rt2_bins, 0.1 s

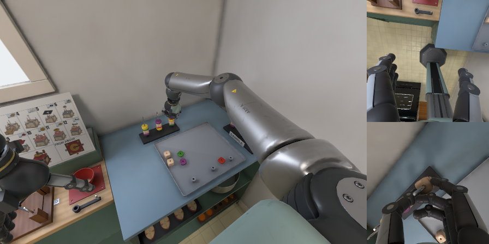R 781 -369 124, 35 -10 -93, -66 -73 -17, 0, tips 0 -27 146, 23 14 147, 0 -15 123, -23 -20 110. L 389 133 365, 0 0 -100, 0 -100 0, 126, tips 0 76 145, 23 -74 147, 0 -74 147, -23 -74 147. Base. Head -32 42. Camera 127 -44 725, 63 -39 -67, -53 -85 0

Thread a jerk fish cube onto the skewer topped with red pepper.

0 128 128 128 128 128 128 254 128 124 129 128 129 128 128 128 128 128 128 128 128 128 128 128 128 128 0 128 128 128 128 128 128 128 128 128 128 128 128 128 128 128 128 128
